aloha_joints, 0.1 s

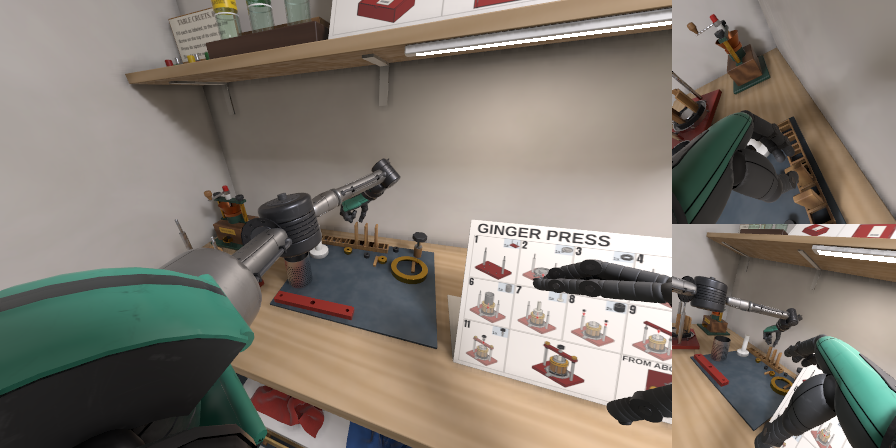R joints 69 65 -59 132 106 -30 1, 375 1 272, -4 64 -77, 49 68 54, 96, tips 15 -12 123, 21 106 124, 4 106 125, -13 107 122, -28 104 102. L joints 86 38 -74 39 38 -96 119, 622 529 129, 23 12 -97, 44 -90 0, 17, tips 15 -31 125, 23 -63 125, 6 -63 126, -10 -40 66, -22 -39 60. Torso joints 274. Base. Head 46 26. Camera 106 66 504, 58 64 -49, 71 -70 -7
[1.506, 0.664, -1.286, 0.689, 0.659, -1.676, 2.076, 0.18, 0.015, -0.031, 0.125, 0.023, -0.063, 0.125, 0.006, -0.063, 0.126, -0.010, -0.040, 0.066, -0.022, -0.039, 0.060, 1.207, 1.135, -1.036, 2.302, 1.857, -0.532, 0.009, 1.00, 0.015, -0.012, 0.123, 0.021, 0.106, 0.124, 0.004, 0.106, 0.125, -0.013, 0.107, 0.122, -0.028, 0.104, 0.102, 0.274, 0.000, 0.000, 0.000, 0.799, 0.452]

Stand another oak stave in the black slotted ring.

[1.502, 0.659, -1.284, 0.679, 0.660, -1.666, 2.077, 0.18, 0.015, -0.031, 0.125, 0.023, -0.062, 0.125, 0.006, -0.063, 0.126, -0.010, -0.040, 0.066, -0.021, -0.039, 0.059, 1.208, 1.135, -1.037, 2.302, 1.857, -0.532, 0.010, 1.00, 0.015, -0.012, 0.123, 0.021, 0.106, 0.124, 0.004, 0.106, 0.125, -0.013, 0.107, 0.122, -0.028, 0.104, 0.102, 0.274, 0.000, 0.000, 0.000, 0.797, 0.450]
